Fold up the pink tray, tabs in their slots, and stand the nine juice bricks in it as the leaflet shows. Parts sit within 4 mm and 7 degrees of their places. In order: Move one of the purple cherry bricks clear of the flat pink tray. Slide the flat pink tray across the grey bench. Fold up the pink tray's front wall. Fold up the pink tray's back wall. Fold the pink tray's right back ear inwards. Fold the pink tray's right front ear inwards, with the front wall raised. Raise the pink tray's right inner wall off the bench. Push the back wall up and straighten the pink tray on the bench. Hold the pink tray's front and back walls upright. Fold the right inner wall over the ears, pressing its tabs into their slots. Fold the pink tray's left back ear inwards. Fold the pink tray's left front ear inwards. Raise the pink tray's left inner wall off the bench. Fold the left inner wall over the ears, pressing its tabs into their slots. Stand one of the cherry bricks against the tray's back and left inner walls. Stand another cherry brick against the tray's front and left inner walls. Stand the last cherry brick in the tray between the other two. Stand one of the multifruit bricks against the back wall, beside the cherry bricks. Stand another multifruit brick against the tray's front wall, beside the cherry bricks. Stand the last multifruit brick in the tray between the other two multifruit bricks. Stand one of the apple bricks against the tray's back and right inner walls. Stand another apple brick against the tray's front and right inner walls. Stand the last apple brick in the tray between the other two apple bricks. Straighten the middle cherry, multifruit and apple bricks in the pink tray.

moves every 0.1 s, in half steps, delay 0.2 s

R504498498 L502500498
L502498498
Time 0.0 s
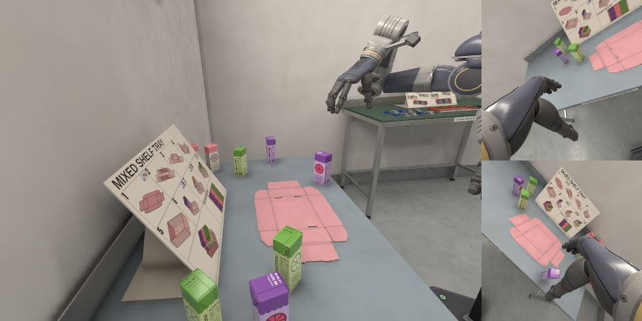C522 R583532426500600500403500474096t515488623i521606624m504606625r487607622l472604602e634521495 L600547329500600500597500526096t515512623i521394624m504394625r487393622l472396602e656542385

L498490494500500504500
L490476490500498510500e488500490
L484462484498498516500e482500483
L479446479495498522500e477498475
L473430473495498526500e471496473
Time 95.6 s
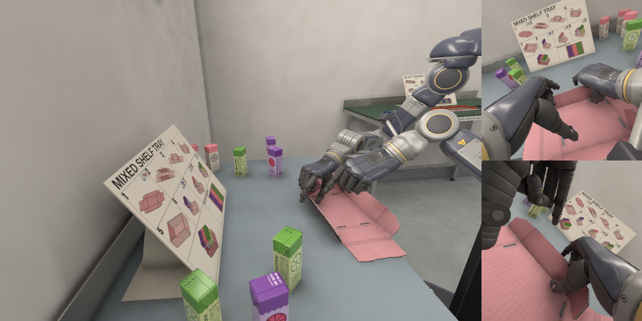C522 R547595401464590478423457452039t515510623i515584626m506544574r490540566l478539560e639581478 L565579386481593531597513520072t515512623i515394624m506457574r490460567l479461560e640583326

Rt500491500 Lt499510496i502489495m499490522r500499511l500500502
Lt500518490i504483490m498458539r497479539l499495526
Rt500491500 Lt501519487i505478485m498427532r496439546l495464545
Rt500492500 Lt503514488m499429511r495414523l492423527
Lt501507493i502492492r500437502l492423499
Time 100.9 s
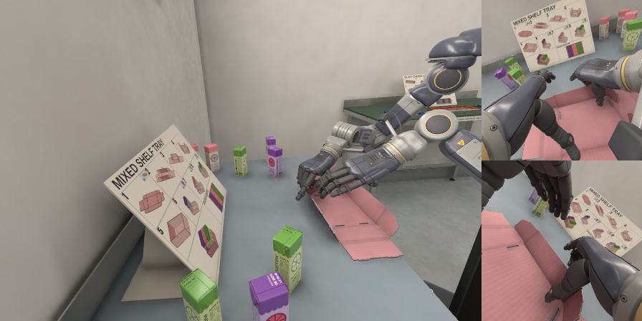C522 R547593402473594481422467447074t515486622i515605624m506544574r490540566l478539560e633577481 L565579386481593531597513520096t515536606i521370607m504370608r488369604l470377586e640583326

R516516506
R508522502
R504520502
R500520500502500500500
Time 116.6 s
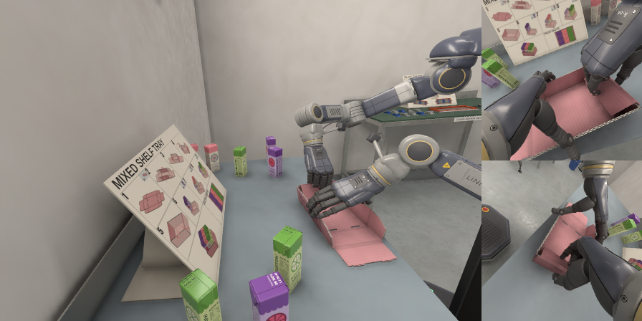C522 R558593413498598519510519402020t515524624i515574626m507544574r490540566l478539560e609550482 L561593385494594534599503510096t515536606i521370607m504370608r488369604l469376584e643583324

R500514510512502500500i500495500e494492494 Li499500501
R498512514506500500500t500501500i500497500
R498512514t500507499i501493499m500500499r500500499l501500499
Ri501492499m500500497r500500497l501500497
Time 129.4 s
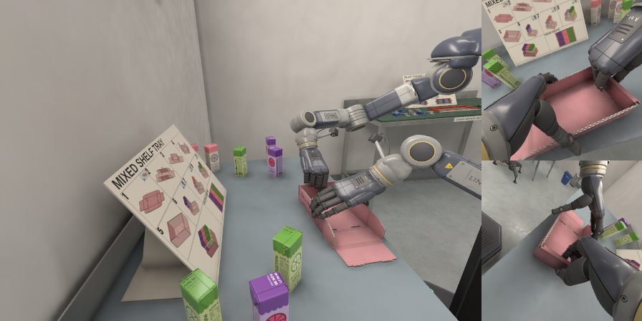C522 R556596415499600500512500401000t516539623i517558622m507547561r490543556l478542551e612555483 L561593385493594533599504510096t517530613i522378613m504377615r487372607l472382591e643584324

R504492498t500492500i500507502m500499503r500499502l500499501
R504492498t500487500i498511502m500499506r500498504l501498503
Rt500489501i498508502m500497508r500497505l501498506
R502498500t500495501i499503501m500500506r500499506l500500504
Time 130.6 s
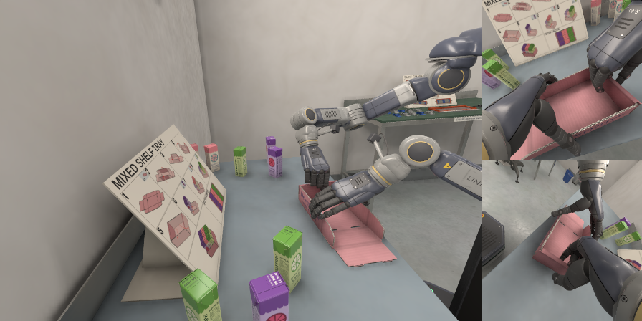C522 R557594415500600505512505401018t515524624i515570625m506543574r490540565l478540558e611553483 L561593385493594533599504510096t516530612i522379613m504377615r487372607l472382591e643584324

R500458522496498500500m500500499
R500484526494500498500l500499501
R498504520m500500499
R500514510498500500500
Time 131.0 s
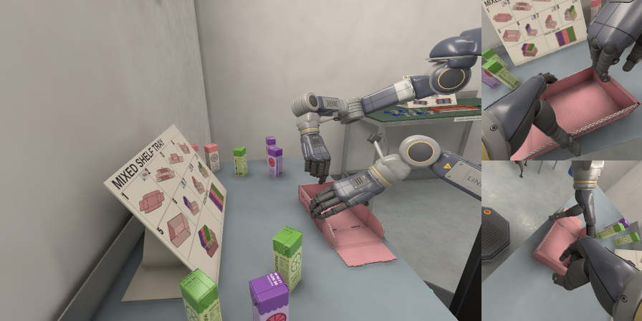C522 R556584418499599510512510401018t515524624i515570625m506543575r490540566l479540559e608546484 L561593385493594533599504510096t516530612i522379613m504377615r487372607l472382591e643584324

R502518502
R502524502
R500532506i500502501
R500538508
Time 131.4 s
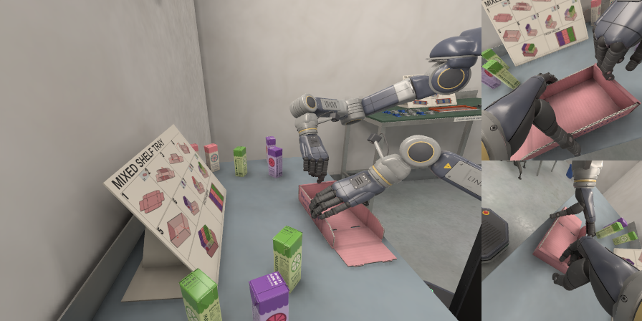C522 R556586419499600508512508401017t515524624i515567624m506543574r490540566l479539560e610548485 L561593385493594534599504510096t516530612i522379613m504377615r487372607l472382591e643584324

R500540510i500504502
Ri499507503 Li499500501
R500538512i499508503
Ri499509503 Ll500501501
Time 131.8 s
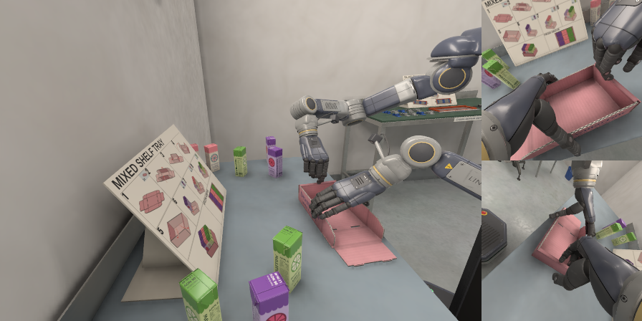C522 R556587419498600506512506401015t515524624i516565623m506543574r490540566l479539560e610549485 L561593385492594533599504510096t516530612i522378613m504377615r487372607l472381591e644584325

Ri499510503
Ri499511504
Ri499512504
R500532510i499513504 L498496500t499499500
R500518508i499514503 L498474500t500499500i500501500l500500501
R500504504508502498500i499514502 L496456498500502498500t500501499i500498499m500499499r500498499l500499498
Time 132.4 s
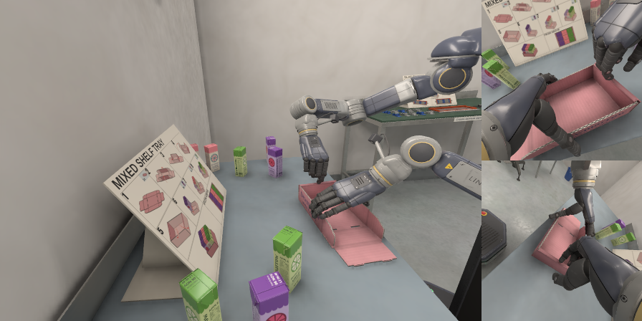C522 R556586419498600505512506401016t515524624i515566625m506543574r490540566l479539560e610549485 L561593385492594533599505510096t516531612i521377614m504377615r487372607l472381591e644584325

R502494496506506500500i499513501e496488504 L494452490496508494500t500506494i500492493m500493494r500497498l498493492
R504488486502518500500 L490456474490518488500i500492493m500493494
R508486476500534502500i500497499 L485466456482530480500i500495495l499496496e435436461
R510492470498548502500i501491498 L481474444478538472500l499498498
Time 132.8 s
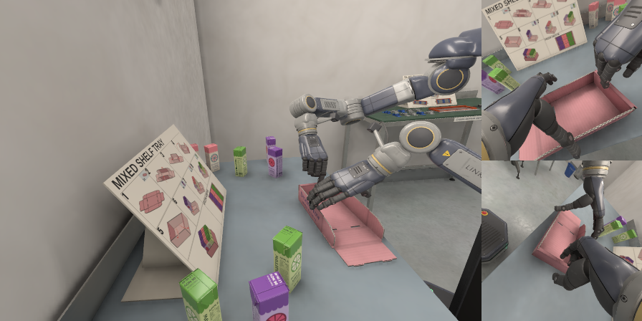C522 R555586419499600508510508401022t515524624i515577627m506543574r490540566l479539560e610548486 L560586384496595532600502507096t516532610i521375612m504375613r487370606l471380589e637580323

R509496466496556502500i501491498 L479476440476540470500
R507496466494558504500i500495499 L477476442476542470500
R509496464494560504500 L477478442474542470500
R509498466494560502500 L479480448476538472500
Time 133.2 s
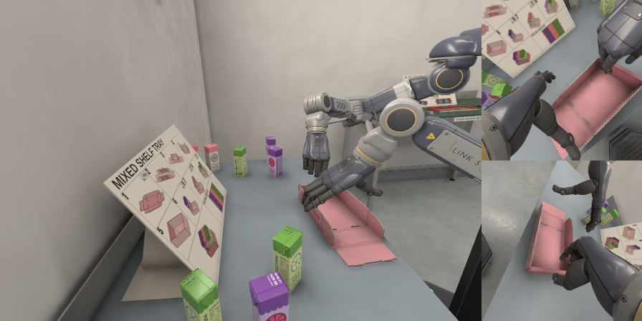C522 R557584412501600506471506405019t515524624i515571625m506543574r490540566l479539560e613550488 L556579370525596512595478478096t515536606i521370607m504370609r487369605l469375583e622565315

R509498466494556502500e498508490 L485482456482532478500
R508506470496548502500 L489488466486524484500
R506522480496534500500 L492492478490516488500
R504542490498518500500 L496496488494510494500
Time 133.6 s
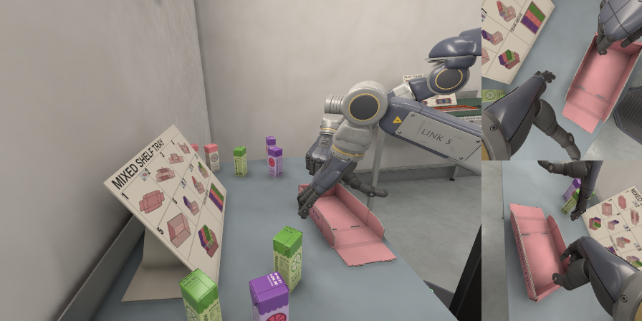C522 R558583405501600502436502423018t515524624i515570625m506543574r490540566l479539560e614554487 L552575359542590490581457460096t515536606i521370607m504370609r487369605l469375583e611549315

R504560498 L500498496
R502562500500502500500
R502550500e514518498
R502536500
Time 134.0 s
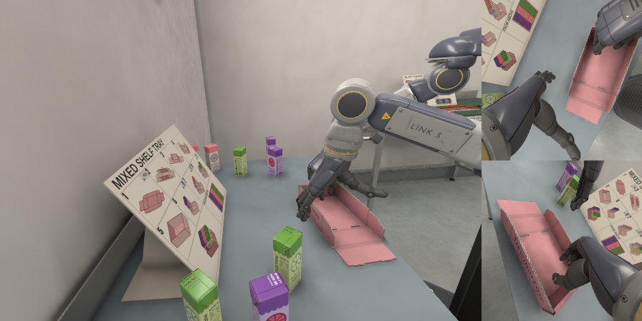C522 R559594402501600500425501434018t515524624i515570625m506543574r490540566l479539560e617559485 L551574356546587481575450456096t515536606i521370607m504370609r487369605l469375583e608544317

R502530502
R504528502
R504530502t500505499i500496499m500500499r500500499l500500499 L500502500
Rt501511498i502490498m500500497r500500497l501500497
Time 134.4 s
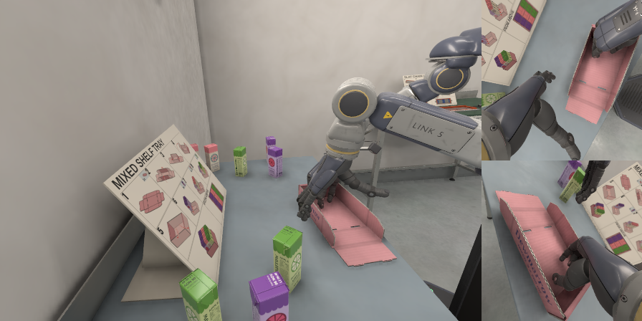C522 R558599402500600500424499435018t515524624i515570625m506543574r490540566l479539560e619562485 L551573355546587481575451456096t515536606i521370607m504370609r487369605l469375583e608544317

Rt502518496i503483496
Rt502523494i503479494m500500497r500500497l501501497
Rt502519495i501489496m500500497r500500497l501501497
Rt500494502i498516504m500500502r500500502l500500502
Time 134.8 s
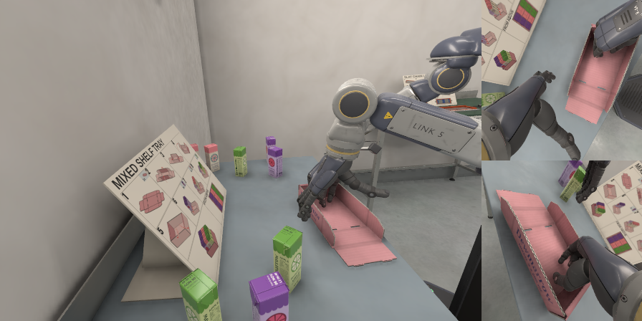C522 R559599403501600500424501435009t515527623i517558622m506543571r490540563l479539557e619562485 L551574356546587481575451456096t515536606i521370607m504370609r487369605l469375583e608544317

Rt499484505i497519506m500500502r500499503l500499503 L496500496
Rt499480506i498518505m500501503
Rt498479505i497517504m500500502r500500502l500500502
Rt499478504i498518503
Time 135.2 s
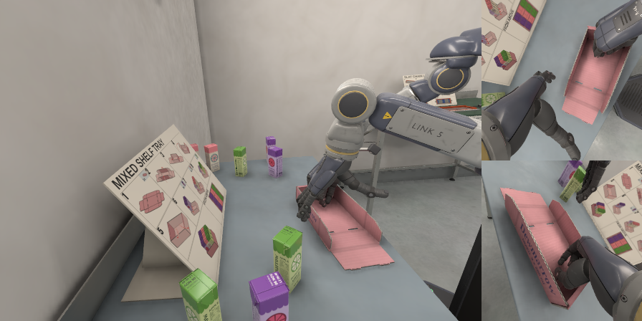C522 R558600402500600500424500435000t516535621i517558622m507543572r490540565l479539558e619563484 L551574355546587481575451456096t515536606i521370607m504370609r487369605l469375583e608544317

Rt499477504i498517503
Rt499476503i498516502
Rt499476503i498513502 Lt500499502i499503503m499506502r501501500
Rt499477502i498510501 Lt500493508i497510509m499535507r500519508l500504505
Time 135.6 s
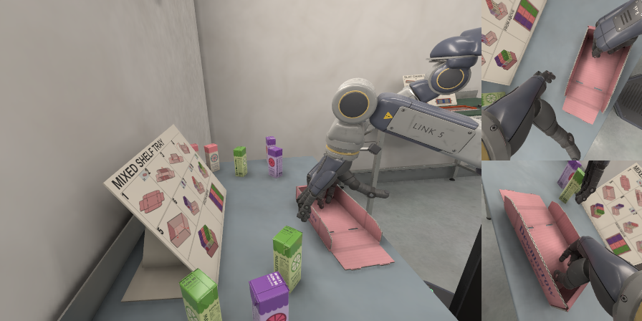C522 R558599402499600499424499435012t515530624i515569625m507543574r490540566l479539560e619563484 L551574355546587482575451456096t515536606i521370607m504370609r487369605l469375583e608544317

Ri499506501 Lt500485513i495518514m500570493r500563504l503534521
Ri500501500 Lt499480513i495521513m502573470r502583475l508572511
Ri500498500 L500500502t501483509m503547463r503564455l509578475
Rt501488500i501496500 Lr502527463l505547458
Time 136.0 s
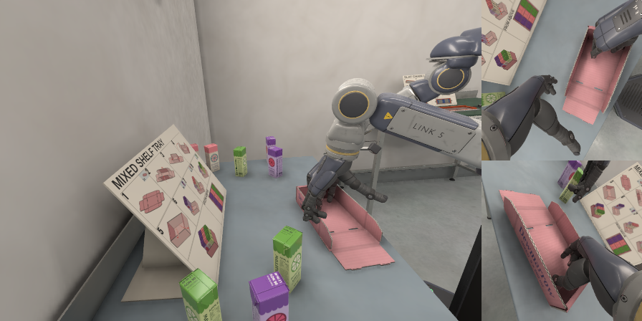C522 R558599401500600500424500435027t514520625i514579626m507543574r490540566l479539560e619562484 L551574355546587482575451456096t515526617i517382618m503425610r487415614l471396601e608544317

Rt501491500i501494500 Lt500496502m501504490r501505484l503514469
Rt501496500i501492500 Lm500502495l501501487
Rt501500500i501491499 Lr501500498
Rt501503500i501489499 Lr500500498l500499497
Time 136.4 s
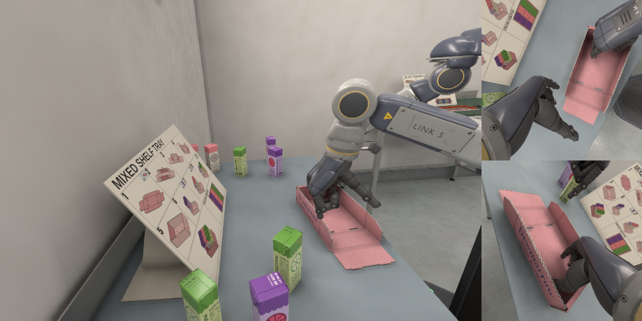C522 R558599401500600500424500435035t514512626i514579626m507543574r490540566l479539560e619562484 L551574355546587482575451456073t516513623i515394623m506455578r489460571l478461565e608544317

Rt501506500i501488499 Lr500500498l500500498
Rt501508499i502487498 Lr500500498
Rt501510499i502486498 Lr500500498
Rt502512499i503485498
Rt501514499i502487498
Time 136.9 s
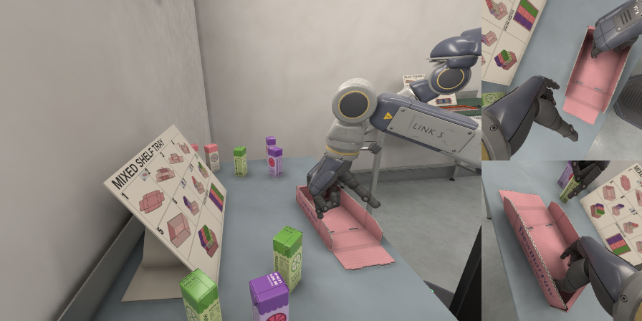C522 R558599401500600499424499435033t514512625i514577626m507543574r490540566l479539560e619562484 L551574355546587482575451456072t515512623i515394623m506457575r490460568l479461560e608544317

Rt502515499
Rt501517499
Rt501517499i500499500
R500528500t502517498i499506501
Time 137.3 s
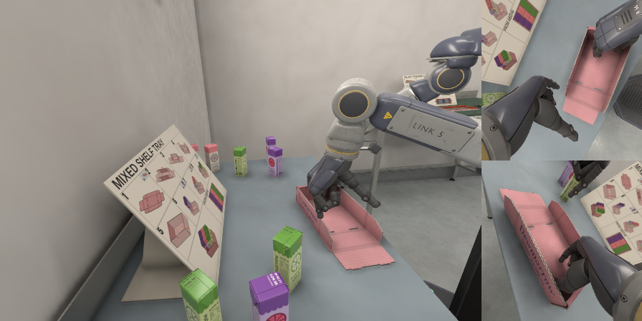C522 R559599402501600500424501435023t515516624i516563624m507543574r490540566l479539560e619562484 L551574355546587481575451456072t515512623i515394623m506457575r490460566l478461559e608544317

Rt502518498i499508501
Rt502518498i499509502
Rt502519498i498509502
Rt502520497i498509502
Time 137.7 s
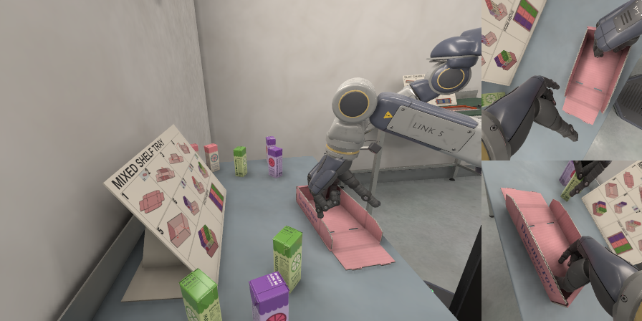C522 R559599402502600501424502435021t515518625i516564624m507543574r490540566l479539560e618562484 L551574355546587481575451456072t515512623i515394623m506457575r490460566l478461559e608544317

Rt502520497i498510502
Rt503521496i499510502
Ri499510502
Rt502507498i499512502
